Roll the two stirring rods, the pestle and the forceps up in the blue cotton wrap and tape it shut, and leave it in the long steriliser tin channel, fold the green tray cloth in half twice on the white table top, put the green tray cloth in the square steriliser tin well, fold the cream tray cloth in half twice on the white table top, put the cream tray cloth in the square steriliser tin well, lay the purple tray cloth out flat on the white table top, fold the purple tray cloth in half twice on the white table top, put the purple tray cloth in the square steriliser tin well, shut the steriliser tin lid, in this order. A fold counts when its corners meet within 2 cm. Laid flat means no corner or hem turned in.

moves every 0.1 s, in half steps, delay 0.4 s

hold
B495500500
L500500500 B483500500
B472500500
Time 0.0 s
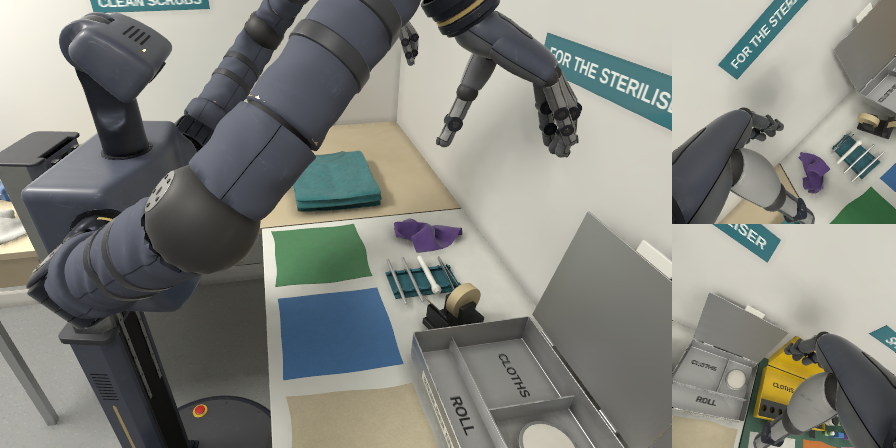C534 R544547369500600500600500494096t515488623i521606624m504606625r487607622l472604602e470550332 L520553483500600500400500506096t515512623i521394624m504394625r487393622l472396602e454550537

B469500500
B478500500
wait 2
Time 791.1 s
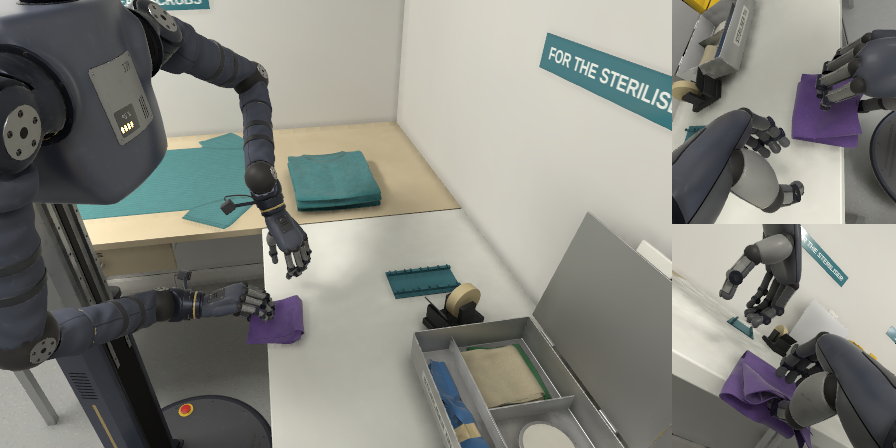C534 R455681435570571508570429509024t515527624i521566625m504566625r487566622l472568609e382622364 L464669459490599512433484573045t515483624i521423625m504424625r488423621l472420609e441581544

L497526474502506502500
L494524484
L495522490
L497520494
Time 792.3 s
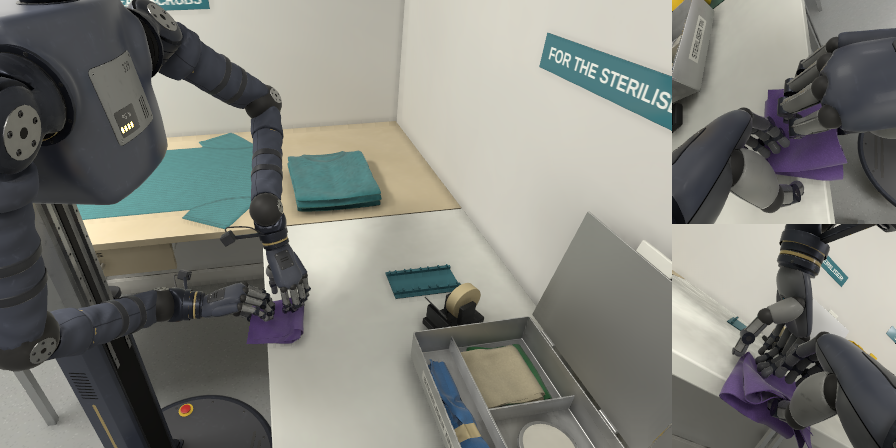C534 R455681435570571508570429509024t515527624i521566625m504566625r487566622l472568609e382622364 L464681446488598517445479581045t515483624i521423625m504424625r488423621l472420609e450591529

hold
Li501499500
hold
L500502500
L504502502
L510502501i500499501m500499501
L515502505500498500500
L519502506500496500500
L521504508500494500500
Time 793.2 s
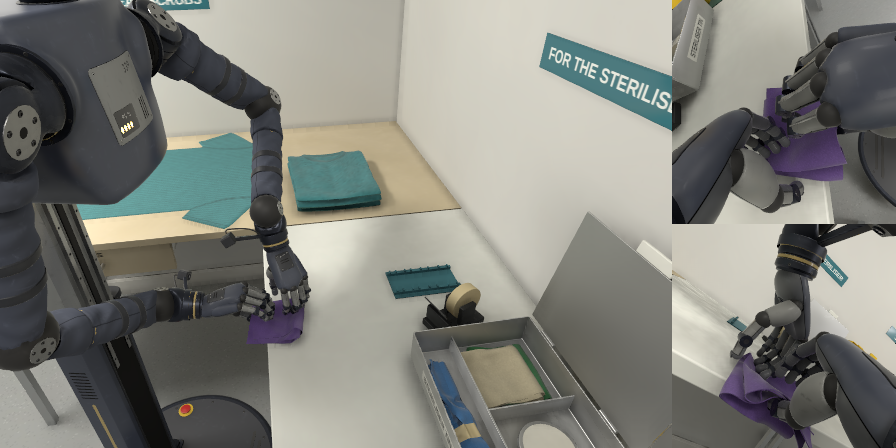C534 R455681435570571508570429509024t515527624i521566625m504566625r487566622l472568609e382622364 L464682446488598517444479580045t515483624i521423625m504424625r488423621l472420609e450592528

L519504506500494500500i499498500
L519502506
L521502508502496500500
L521504508502494500500
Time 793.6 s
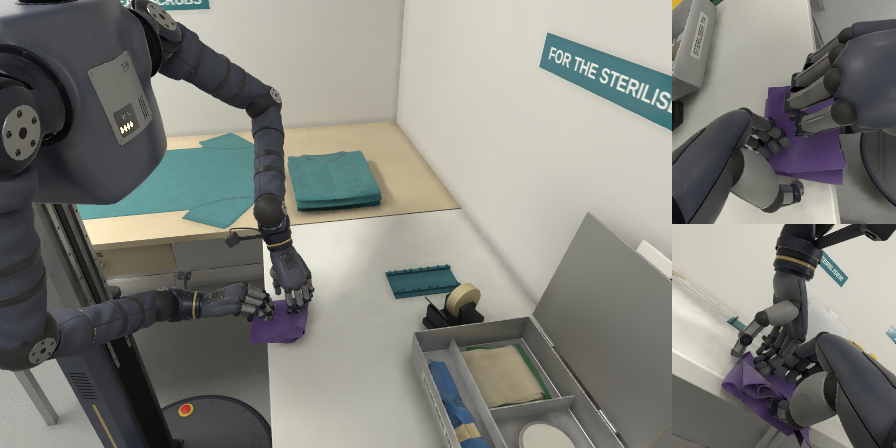C534 R455681435570571508570429509024t515527624i521566625m504566625r487566622l472568609e382622364 L466682447488598516443480580044t515483624i521424626m504424625r488423621l472420609e451591529

L519502506502494500500i500498500m499498500
L519502506500494500500i500497500
L519504506
L519502508502496500500
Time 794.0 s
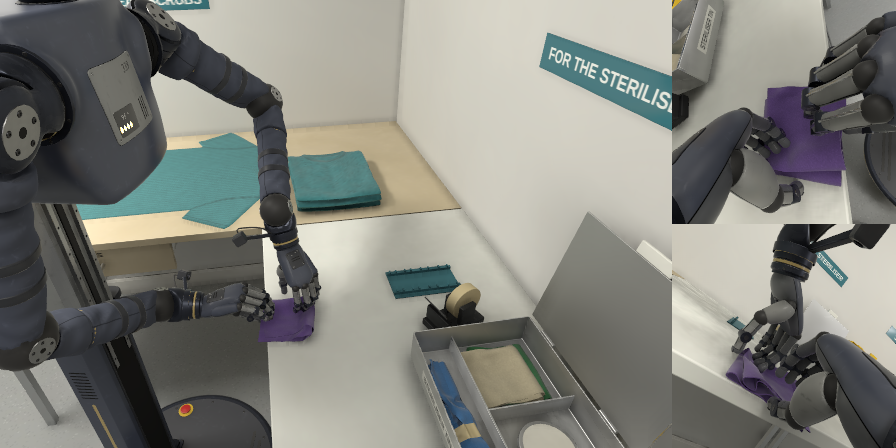C534 R455681435570571508570429509024t515527624i521566625m504566625r487566622l472568609e382622364 L470682448487598516441480578044t515483624i521424626m504424625r488423621l472420609e451591529

L515502507502496500500
hold
Lm500499500
hold
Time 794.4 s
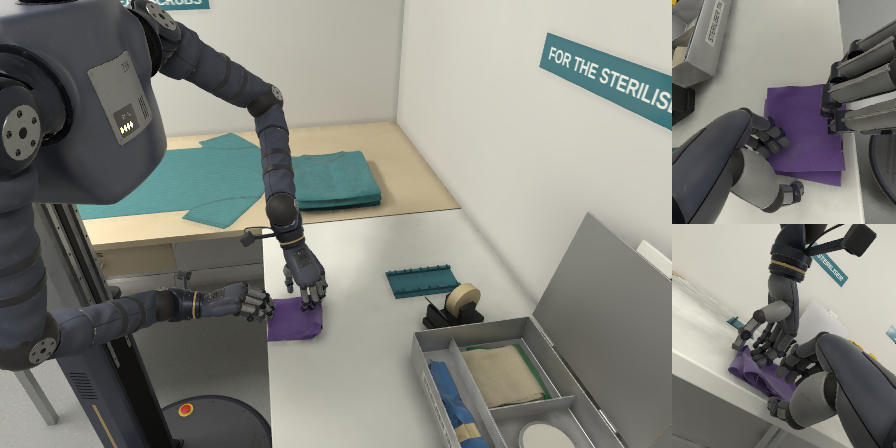C534 R455681435570571508570429509024t515527624i521566625m504566625r487566622l472568609e382622364 L474682449487598515438480576045t515483624i521423625m503423625r488423621l472420609e452590529

hold
R503498488500498502500 Lm501500501
R505498475
R507496469500496502500
R507496467500496504500 Li500499500
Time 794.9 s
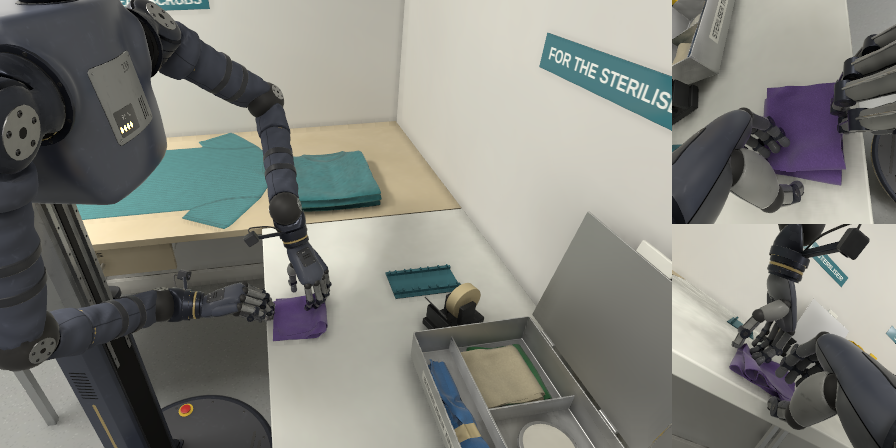C534 R455681435570571508570429509024t515527624i521566625m504566625r487566622l472568609e382622364 L476682449487598515437480575045t515483624i521423625m504423625r488423621l472420609e452590529

R506496463498496504500
R506496465498496504500
R507496469
R506496477500498502500
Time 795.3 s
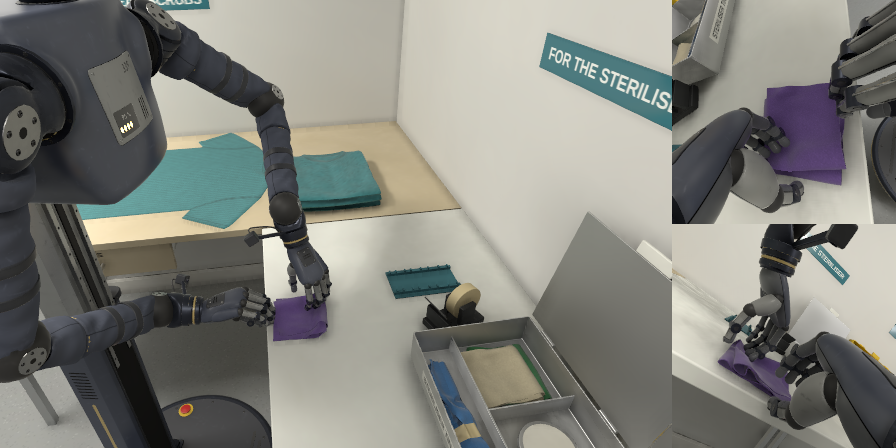C534 R456680430569572510571431510024t515527624i521566625m504566625r487566622l472568609e382621359 L476682449487598515437480575045t515483624i521423625m504423626r488423621l472420609e452590529

R503496488
hold
R500500500
Lm499499500
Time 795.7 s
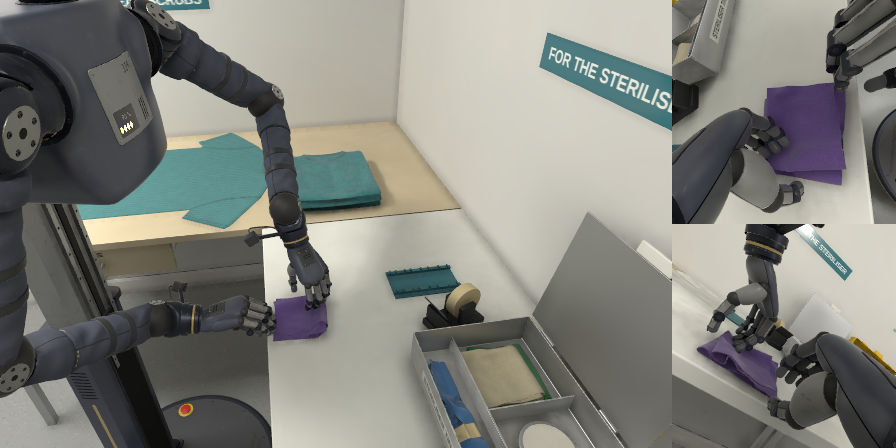C534 R457680423566574511573433512024t515527624i521566625m504566625r487566622l472568609e381620350 L476682449487598515437480575045t515483624i521423625m504423626r488423621l472420609e452590529

Rt500496500i500505501m500505500r500505500l500505500
R503502506t500487500i500513501m500513500r500514500l500513500
R503504510t500488500r500511500
R503506514r500508500l500508500 Lm500499500
R503506514 Li501499501
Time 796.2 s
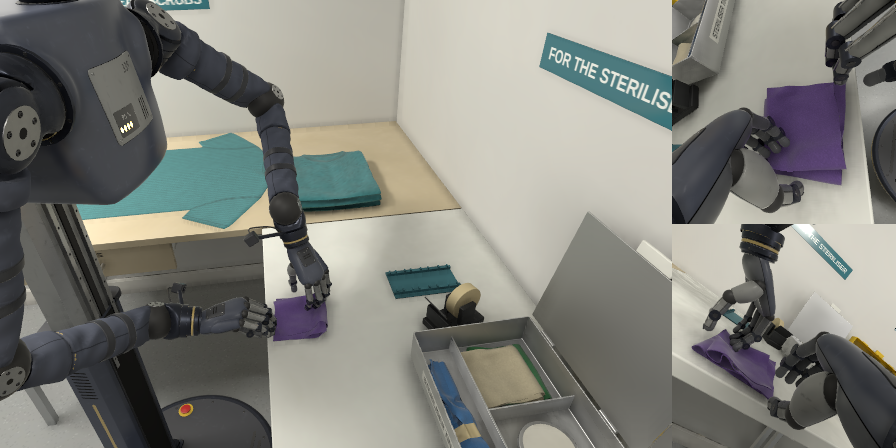C534 R457679422566574511573433513024t515527624i521566625m504566625r487566622l472568609e381619348 L476682449487598515437480575045t515483624i521423625m504423625r488423621l472420609e452590529

R505504514
R505506512
R503512508 Li500499500
R501518506
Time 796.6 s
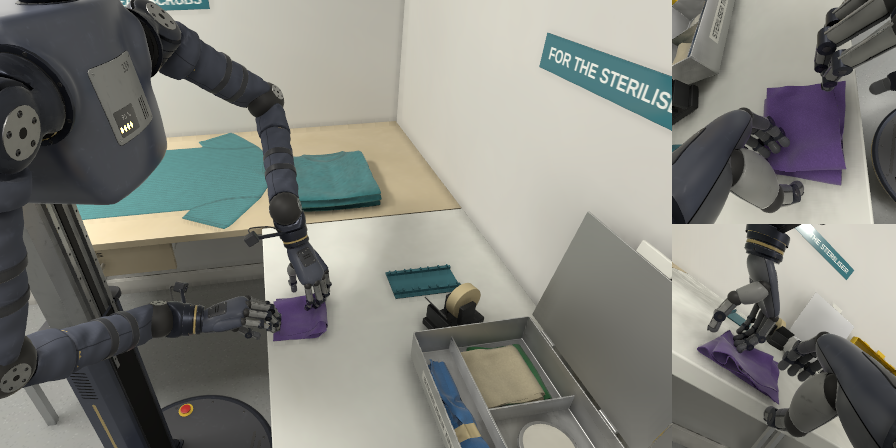C534 R458680424566574511573433513049t515515624i521579626m504579625r487579622l472581609e382620350 L476682449487598515437480575045t515483624i521423625m504423625r488423621l472420609e452590529

R498520504
R498518502
R500516502
R500516502 Lm501500500
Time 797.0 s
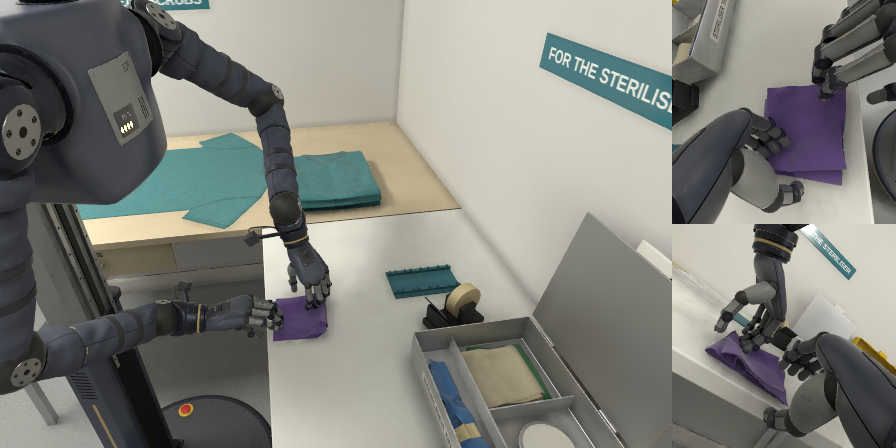C534 R458683426566574511573433513050t515514624i521579626m504579625r487579622l472582609e383621353 L476682449487598515436480575045t515483624i521423626m504423625r488423621l472420609e452590529

R500514500
R500512500
R498512500
R498510500
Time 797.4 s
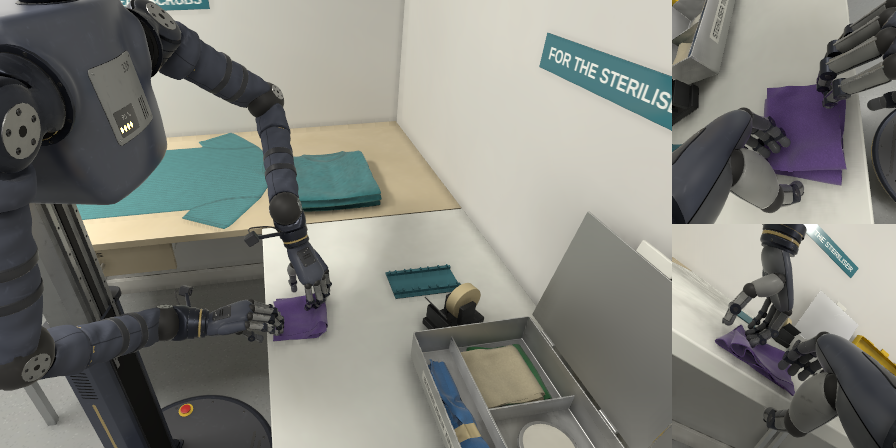C534 R458686427566574511573433513050t515514624i521579626m504579625r487579622l472582609e385622356 L476682449487598515436480575045t515483624i521423626m504423625r488423621l472420609e452590529

hold
R500502500 Li499499500m499500501
Ri500500499
hold
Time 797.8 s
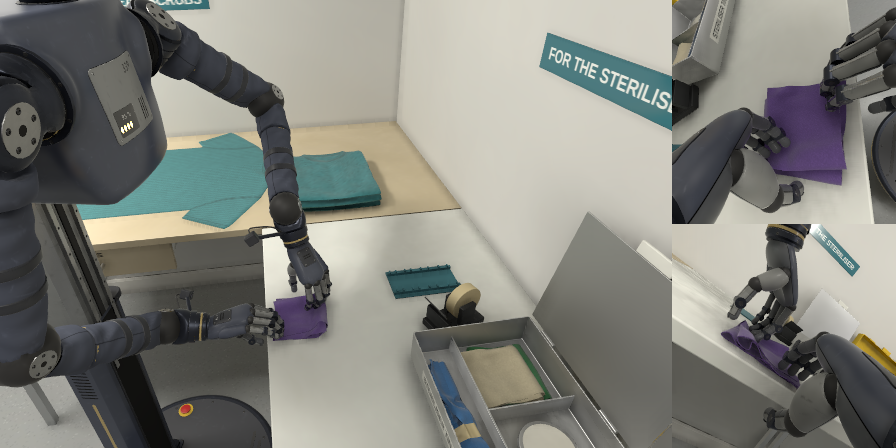C534 R458689427566574511573433513050t515514624i521579626m504579625r487579622l472582609e386622357 L476682449487598515436480575045t515483624i521423626m505423625r488423621l472420609e452590529

Ri500499499
Rm500499500 Lm500499500
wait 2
R498502498i499498501 L498502500i500499500
R494504499 L494502501
R490504497 L490502499
R486502497m500498500 L486502497i501499500
R484502498 L484502498m501500500
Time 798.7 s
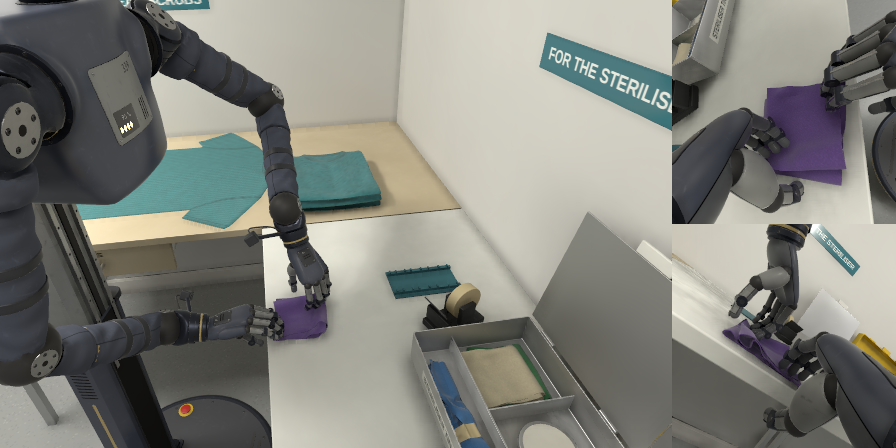C534 R458690427566574511573433513051t515514624i521580625m504580625r487579622l472582609e386622358 L476682449487598515437480575045t515483624i521423625m504423625r488423621l472420609e452590529

R484502498i500497500m500497500 L484502498
R485502495 L486502497
R486502497 L488502497
Ri501497499 L492502499i500500499
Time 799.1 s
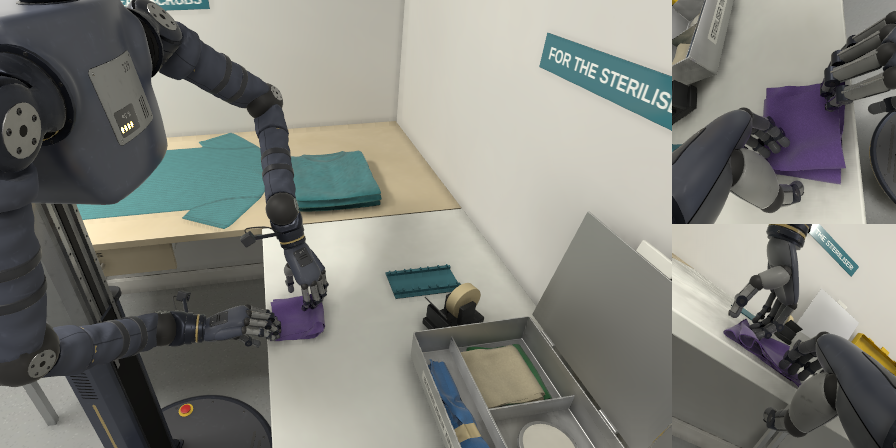C534 R456690426566574511573433513051t515514624i520580626m504580625r487579622l472582609e385622357 L473682449487598515436480575045t515483624i521423625m504423625r488423621l472420609e451591529

R496504498
Ri501497499m500497500
Ri500497500 Li500500501m499500500
hold
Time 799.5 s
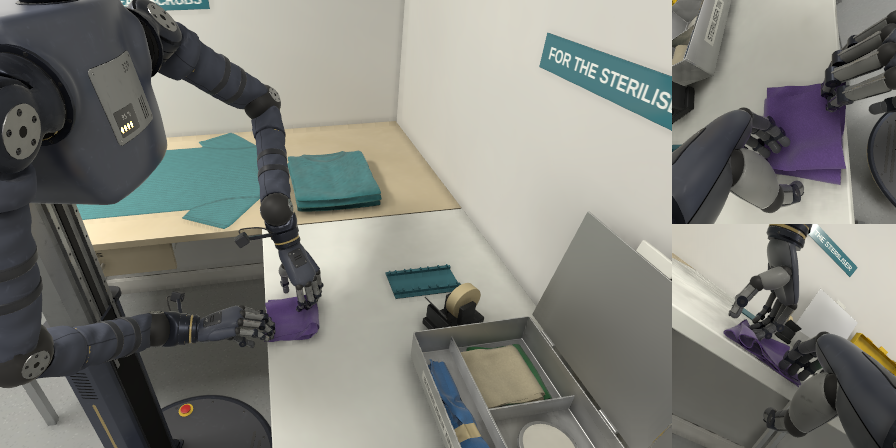C534 R453690426566574511573433513051t515514624i520580626m504580626r487579622l472582609e384622357 L471682448487598515436480575045t515483624i521423625m505423625r488423621l472420609e450591529

R500502498
R500500500500500500500m500497499
R502496500500500498500 L498502500
R502494500502500496500
R504492500502500496500 L496502500
R508494501500500496500i500501500m500501500 L490502499e502500500
R512496503500502496500i500502500m500502500 L486502499500498500500e498502500
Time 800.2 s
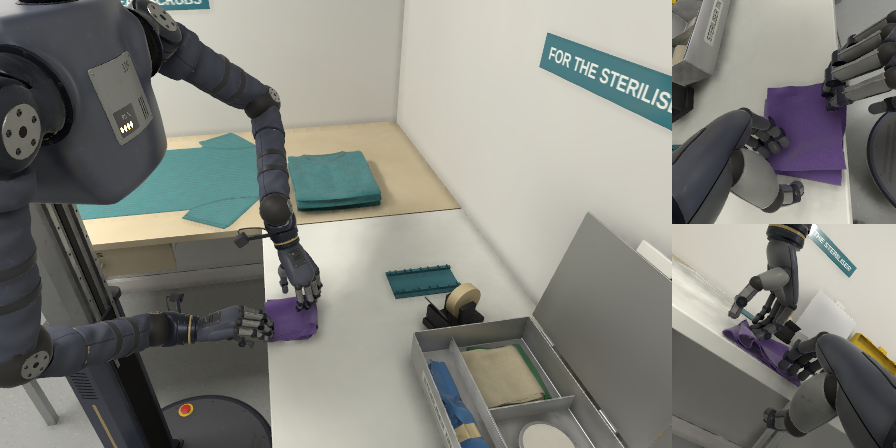C534 R453689426567574511573432512050t515514624i521579625m504579625r487579622l472582609e384622357 L470682448487598515437480575045t515483624i521423625m504423625r488423621l472420609e450592529

R517498504502504496500 L484502500m501499500
R517500506502504496500 L482502498
R515500507502502496500 L482502498502498500500
R515500505502502496500 L484502498
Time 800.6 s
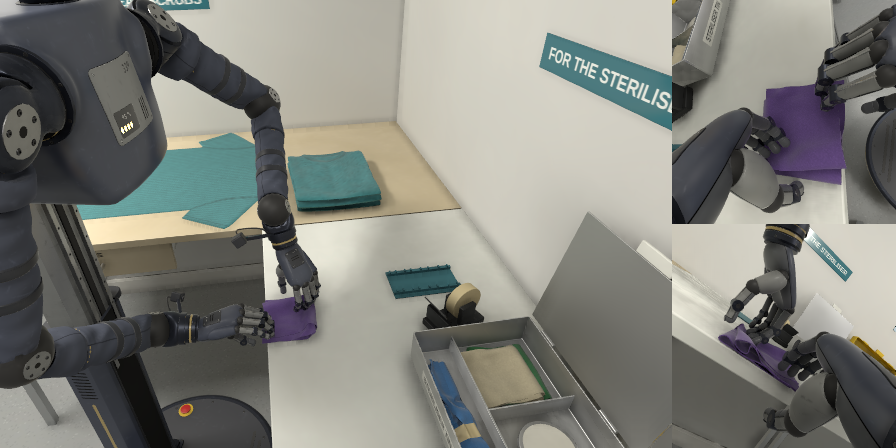C534 R454688426569571511570430512048t515514624i521577625m504578625r487579622l472582609e384622356 L469682448487598515436480574045t515483624i521423625m504423625r488423621l472420609e450592529

R508500501500502496500 L490502499
hold
hold
L498492502
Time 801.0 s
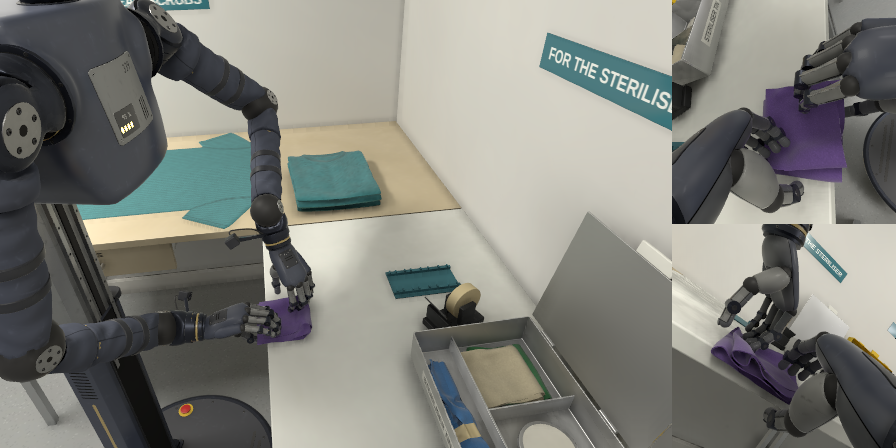C534 R457688427572569511568428510050t515514624i521579625m504579625r487579622l472582609e386623359 L465682448487598515435480573045t515483624i521423625m504423625r488423621l472420609e448593530

L498482504m499500500
R500500502 L502470516498496498500
L501458528496492496500
R500500504 L500454538493488495500
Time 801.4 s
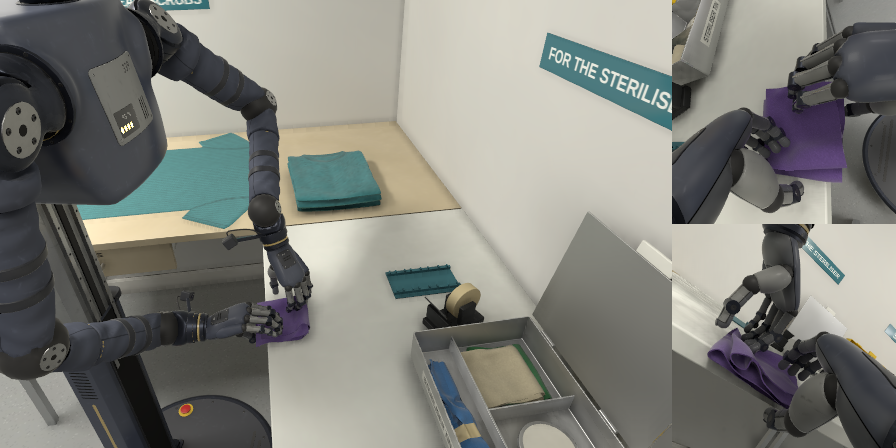C534 R458688427573568510567427509050t515514624i521579625m504579625r487579622l472582609e387623361 L465682448487598515435480573045t515483624i521423625m504423625r488423621l472420609e447593530

R500500504 L501452544491486493500
R502498504 L503450550491484491500
L512450555491482489500
R502500502500500502500 L525452564490482485500e459442550
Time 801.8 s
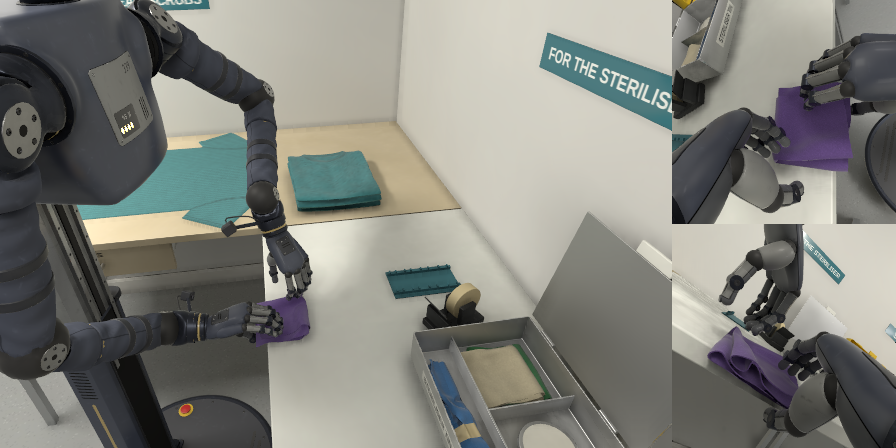C534 R458688427573568510567427509050t515514624i521579625m504579625r487579622l472582609e387623361 L465675452488598513432483571045t515483624i521423626m504423625r488423621l472420609e445590535

R500500502 L535452571490480483500
R500500502 L540452574490480483500
R500500502 L540452574490480481500
L540454574490480481500
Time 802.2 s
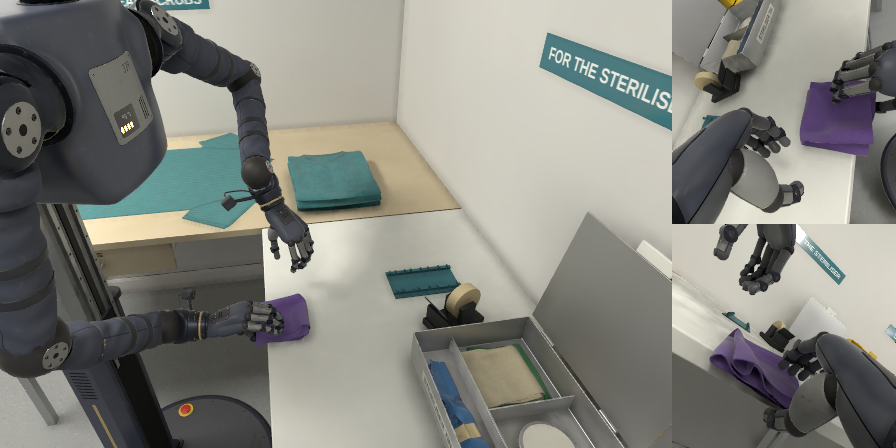C534 R459688428572568510568427509050t515514624i521579625m504579625r487579622l472582609e388623361 L467664463495600504422493562045t515483624i521423626m504423625r488423621l472420609e436581547

R500500502500500502500 L540454574488480481500
R502500502 L540454574488478481500
R502500502 L540454574490478481500
L535460571492482483500
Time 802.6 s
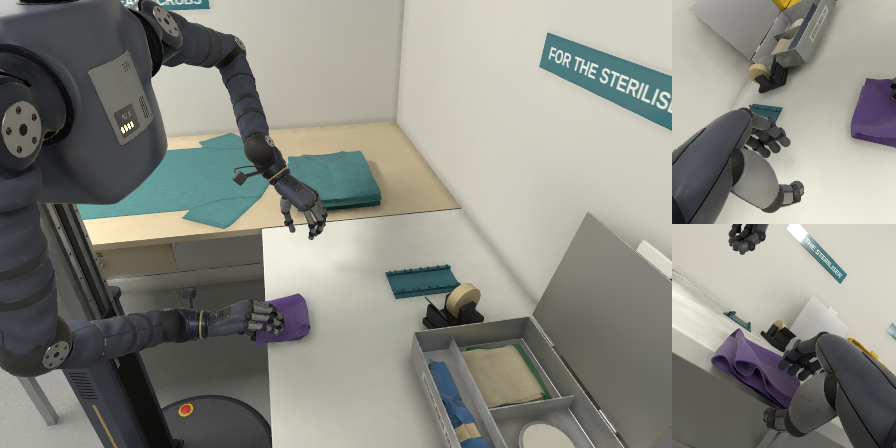C534 R459688429572569510568427509050t515514624i521579625m504579625r487579622l472582609e388623362 L477653480509600497414509549045t515483624i521423626m504423625r488423621l472420609e426567556

R500498502498500502500 L531466569494482484500
R500498502 L527468564495484486500
R500500502500500502500 L524472558497486488500
R502500502500500502500 L519480544497488490500
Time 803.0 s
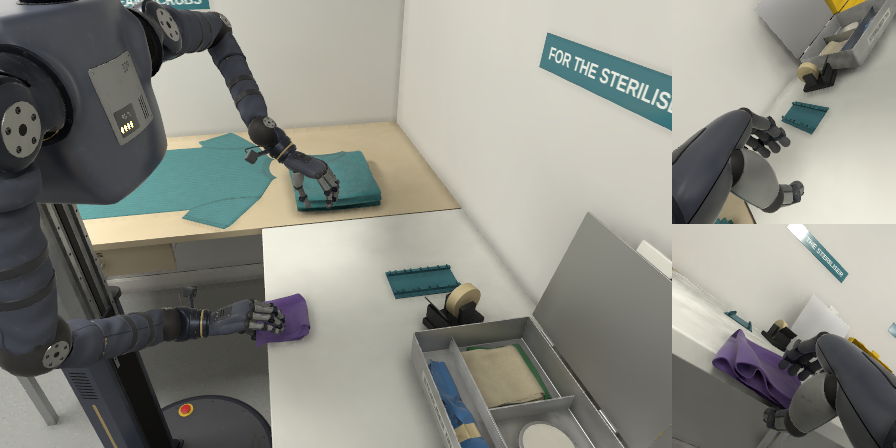C534 R459688429571569510569428509050t515514624i521579625m504579625r487579622l472582609e388623362 L486642496524597491410526534045t515483624i521423626m504423625r488423621l472420609e418554561

L513486531497492492500
L506492516500496496500
hold
L500500500
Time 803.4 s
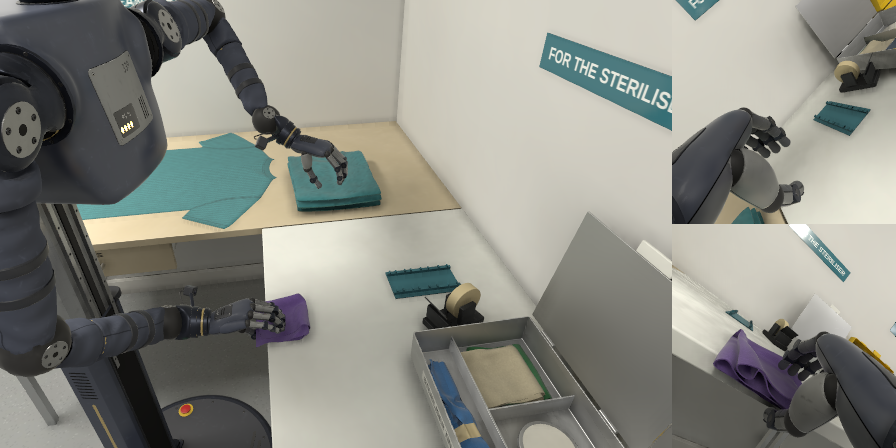C534 R459688430570570510570429510050t515514624i521579625m504579625r487579622l472582609e387623362 L492636509534594491409535523045t515483624i521423626m503423625r488423621l472420609e414546562

hold
Rt500504500i500496500m500496500r500495500l500495500
R498496500500500502500t500512500i500488500m500489500r500488500l500487500e490498499
R496492500t500512500i500488500m500489500e486498497
R498492500500500502500t500503499i500499500m500501500r500496499l500496500 L500500498
R500492500t501509498i500498499m500499500r500496499l500497500
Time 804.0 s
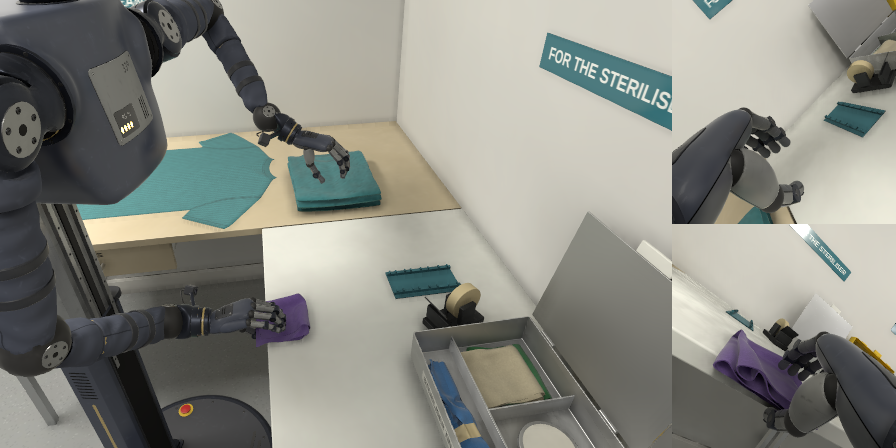C534 R459688430570571510570429510050t515514624i521579625m504579625r487579622l472582609e387623362 L494634512537593491410538520045t515483624i521423626m503423625r488423621l472420609e413544562

R500492500500500502500t501510498i500498499m500499500r500496500l500497500
R498492500
R498490500498500502500
R500490500
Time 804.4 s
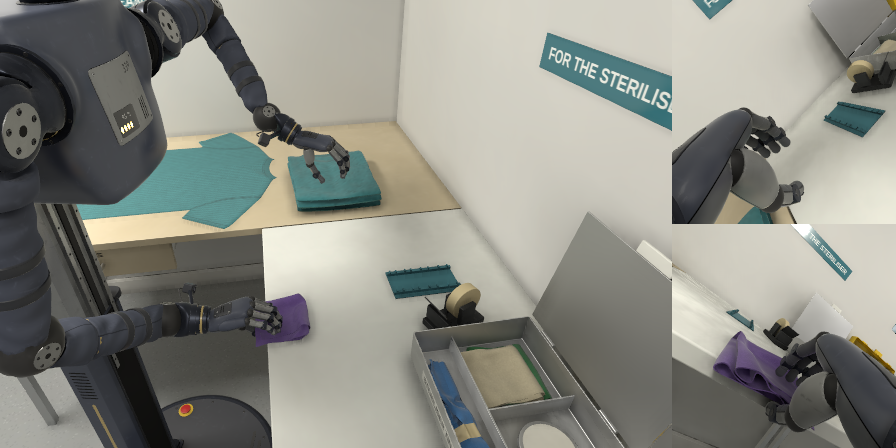C534 R459686430569572510571430510033t515521625i521568625m504570625r487569622l472570609e385622361 L493634512537593491410538520045t515483624i521423626m503423625r488423621l472420609e413544562

R500492500500500502500i500499500m500499500l500499500
R500492500t500505499
R498492500500500502500i500499500m500499500r500499500
R498492500t500505499i500499500m500499500l500499500
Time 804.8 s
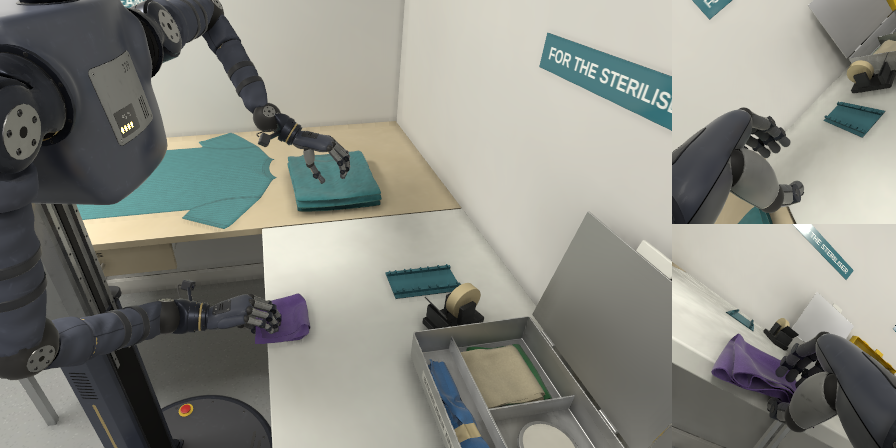C534 R458685430568573509572432510027t515526624i521567624m504569625r487565622l472567609e384622360 L494634512537593491410538520045t515483624i521423626m503423625r488423621l472420609e413544562

R500492500t500504500i500498500m500498500r500499500
R502494500r500499500l500499500
R502496500t500495502i500501501r500503500l500503500
Ri500502501
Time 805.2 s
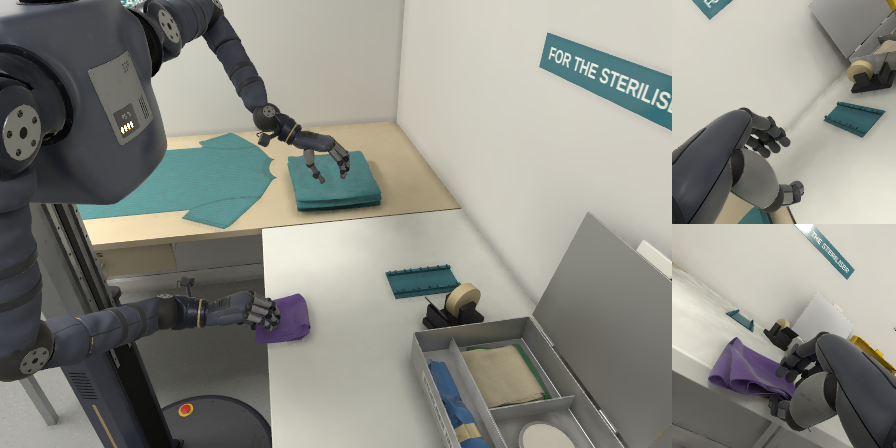C534 R458683430567574509573433510022t515530623i521566624m504568625r487564622l472566609e382622359 L494634512537593491410538520045t515483624i521423626m503423625r488423621l472420609e413544562

hold
hold
hold
Rt500506500i500495500m500496500r500494500l500495500
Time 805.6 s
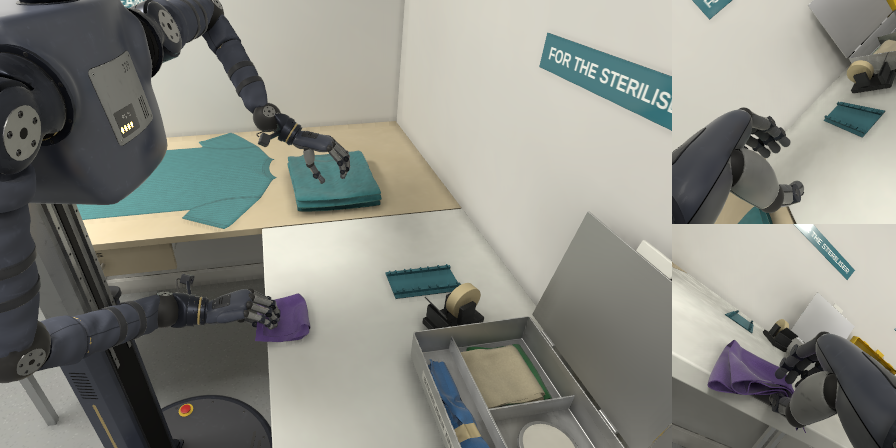C534 R458681430566574509573433510018t515532623i521564625m504566625r487564622l472566609e382621358 L494634512537593491410538520045t515483624i521423626m503423625r488423621l472420609e413544562

hold
Rt500506500i500495500m500496501r500494500l500495500
Rt500506500i500495500m500496501r500494500l500495500
Rt500505500i500495500m500495500r500494500l500495500
Rt500505500i500495500m500494500r500494500l500495500
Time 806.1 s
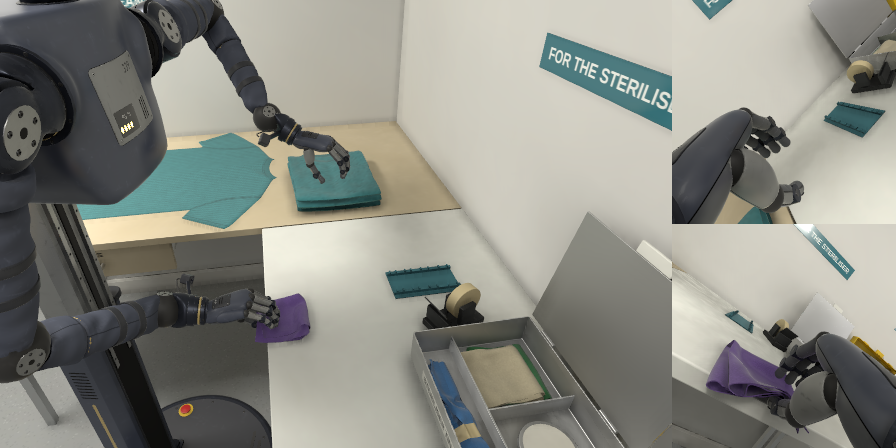C534 R458681430566574509573433510019t515530625i521564625m504564625r487564622l472566609e382621358 L494634512537593491410538520045t515483624i521423626m503423625r488423621l472420609e413544562

Rt500505500i500494500m500494500r500494500l500495500
Rt500506500i500494500m500494500r500494500l500495500
Rt500507499i500494499m500494499r500494500l501495500
Rt500508499i500492498m500493499r500495499l501495500
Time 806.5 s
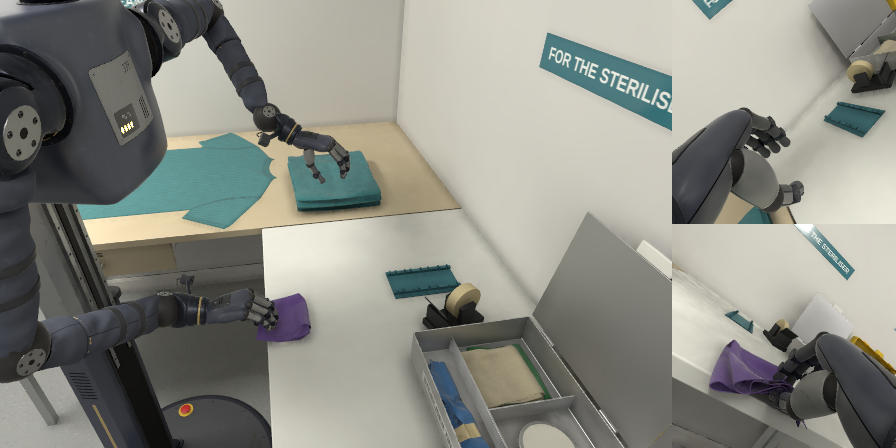C534 R458681430566574509573433510006t515537625i521557626m504559626r487556622l472560609e382621358 L494634512537593491410538520045t515483624i521423626m503423625r488423621l472420609e413544562

Rt500504499m500492499l500495500
Rt500507498i499496499m500497498l500496500
Rt500513496i498493498m501495497
Rt501517495i498492497m501495497
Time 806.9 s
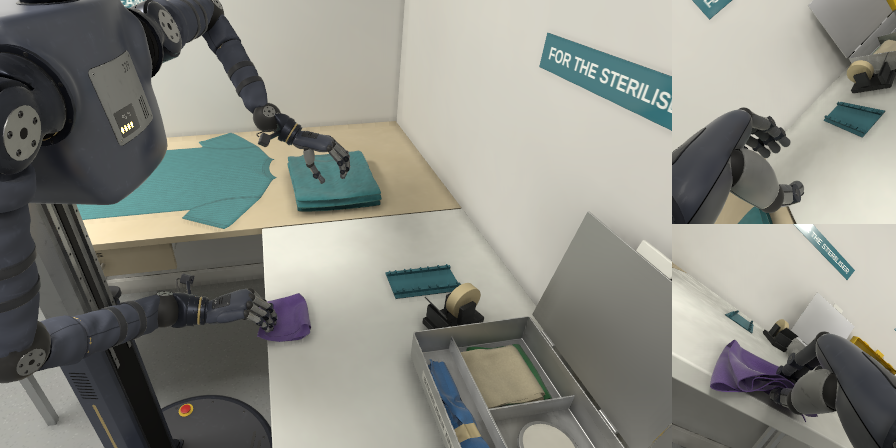C534 R458681430566574509573433510001t515538626i522554626m504554627r487549622l472554609e382621358 L494634512537593491410538520045t515483624i521423626m503423625r488423621l472420609e413544562

Ri499491497
hold
hold
hold
hold
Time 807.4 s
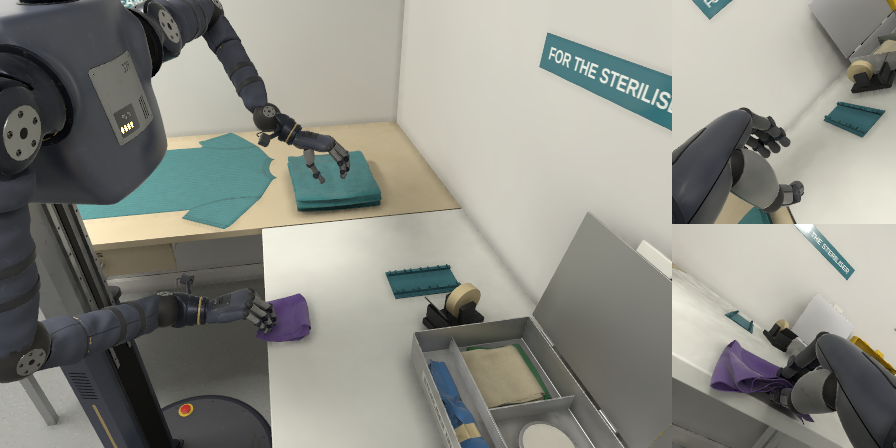C534 R458681430566574509573433510001t515537626i521553626m504554627r487547621l473549609e382621358 L494634512537593491410538520045t515483624i521423626m503423625r488423621l472420609e413544562

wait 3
R504486500
R510474501
R512466501500498502500
R514462501
R518458498500498500500
R522454498
R529450493500498500500
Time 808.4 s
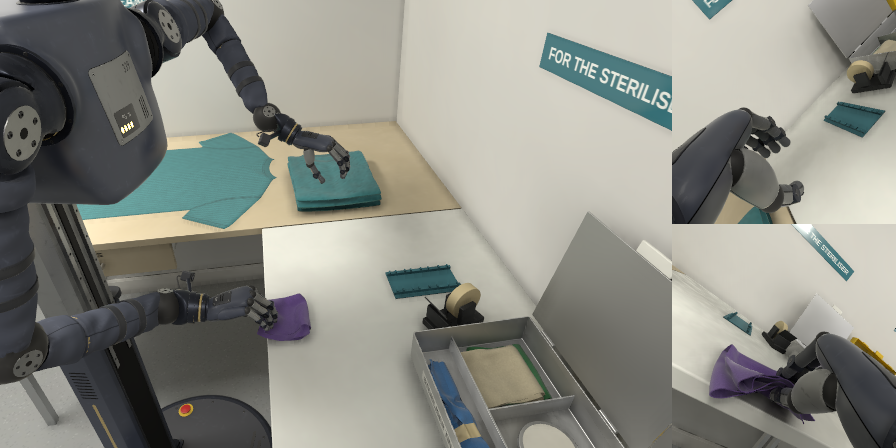C534 R459679430566574509573433510001t515538626i521553626m504554627r487547621l473549609e381621358 L494634512537593491410538520045t515483624i521423626m503423625r488423621l472420609e413544562

R537446486
R540444482500498500500
R544442481500498502500
R544442479500498502500
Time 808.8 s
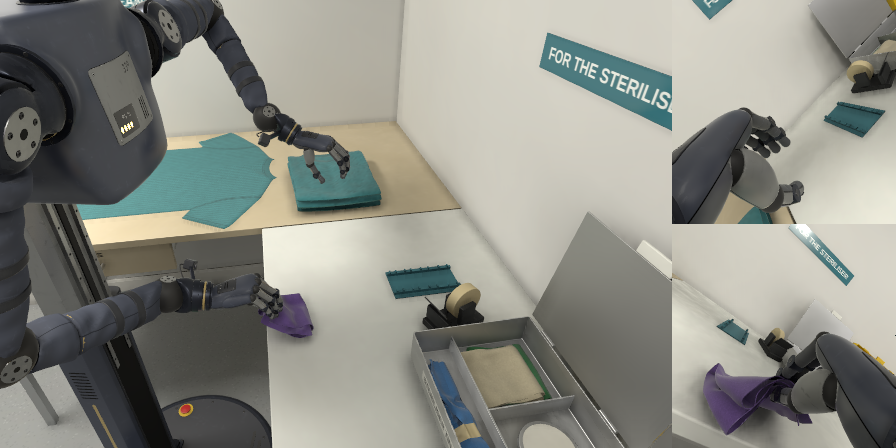C534 R463669430566575510574433511001t515538626i521553626m504554627r487547621l473549609e379620355 L494634512537593491410538520045t515483624i521423626m503423625r488423621l472420609e413544562

R544442479500498502500
R548442479
R554444476498498500500
R561452472498498502500
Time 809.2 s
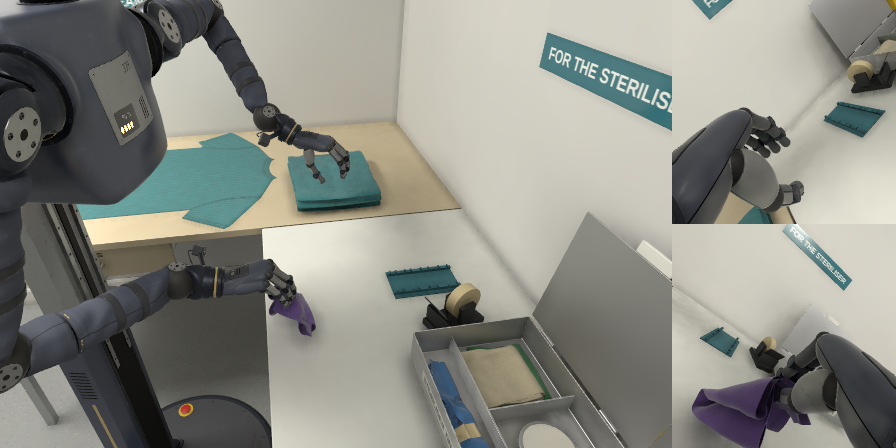C534 R472657427565575511574434513001t515537626i521553626m504554627r487547621l473549609e379620351 L494634512537593491410538520045t515483624i521423626m503423625r488423621l472420609e413544562

R567460469
R573464466e564500475
R575466466e571498471
R575468464500500502500
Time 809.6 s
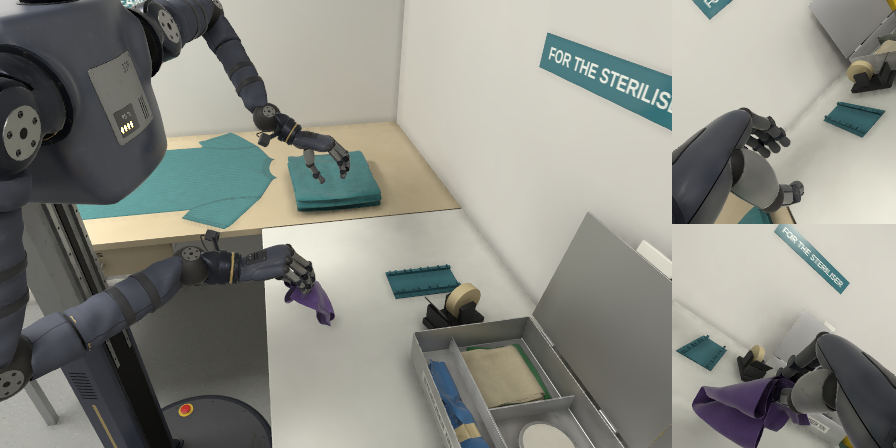C534 R482645422563576512575435514001t515537626i521553626m504554627r487547621l473549609e383620349 L494634512537593491410538520045t515483624i521423626m503423625r488423621l472420609e413544562

R575470464
R577468464
R575468466500500502500
R575466464
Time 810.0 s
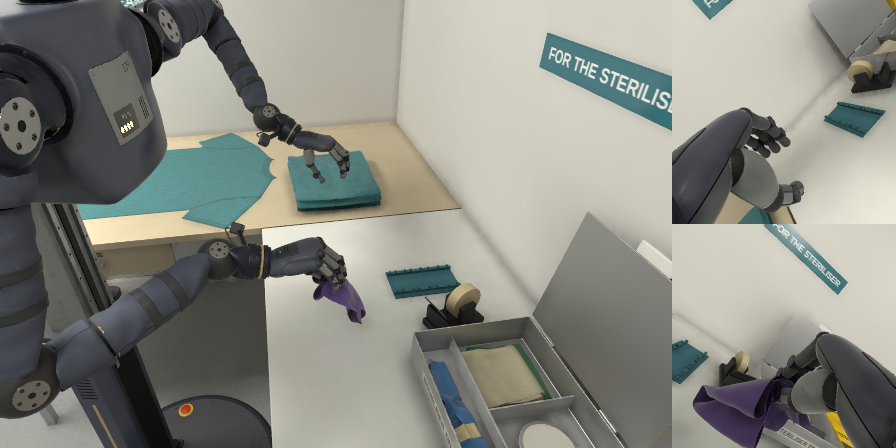C534 R498636414563577512575436515001t515537626i521553626m504554627r487547621l473549609e397620343 L494634512537593491410538520045t515483624i521423626m503423625r488423621l472420609e413544562

R575468464e570472475
R575470468498500500500
R575474470498500502500
R574478474
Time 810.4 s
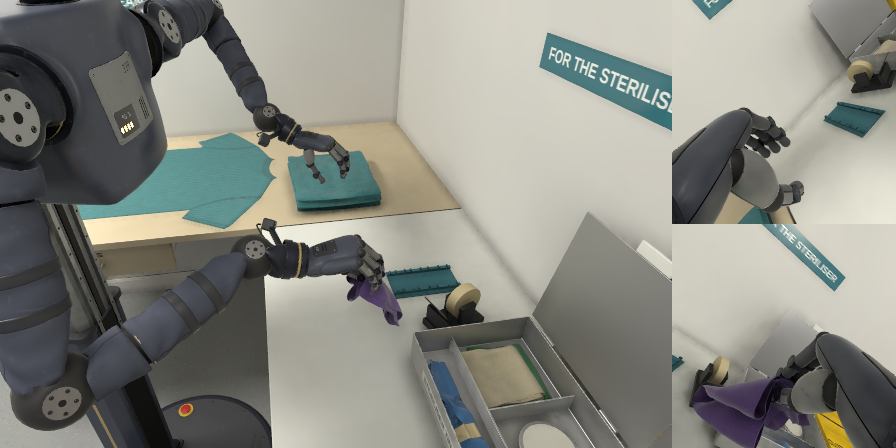C534 R515629406562578512577437514001t515537626i521553626m504554627r487547621l473549609e411618338 L494634512537593491410538520045t515483624i521423626m503423625r488423621l472420609e413544562

R570484481
R567488487
R565492489
R565494491
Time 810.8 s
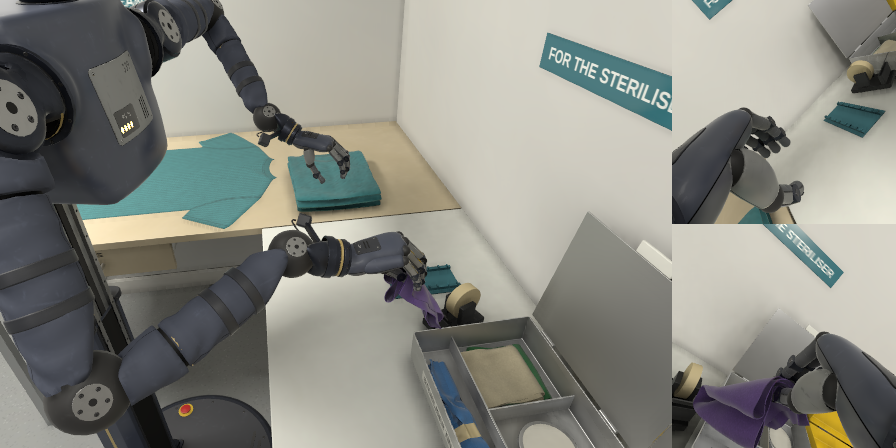C534 R532623399561579512577438515001t515537626i521553626m504554627r487547621l473549609e426612334 L494634512537593491410538520045t515483624i521423626m503423625r488423621l472420609e413544562

R565494491e549474511
R565494491
R565494491
R565494491
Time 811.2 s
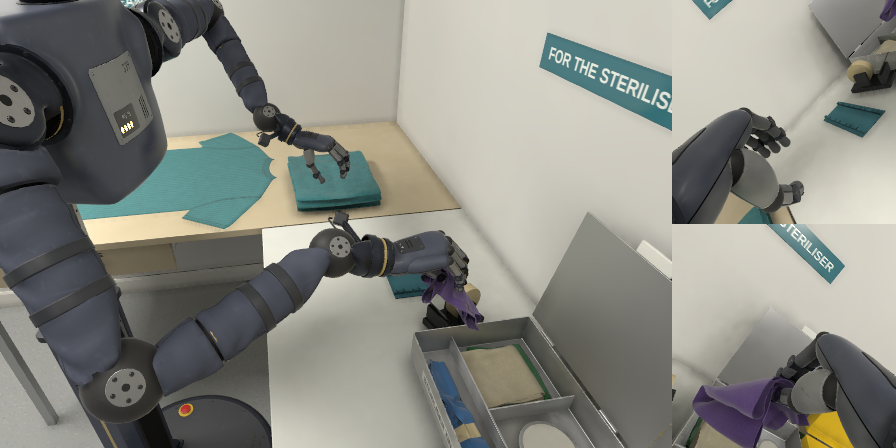C534 R547620395560579512577439515001t515537626i521553626m504553627r487547621l473549609e437607335 L494634512537593491410538520045t515483624i521423626m503423625r488423621l472420609e413544562

R563494491
R563494491
R560494494
R548494493
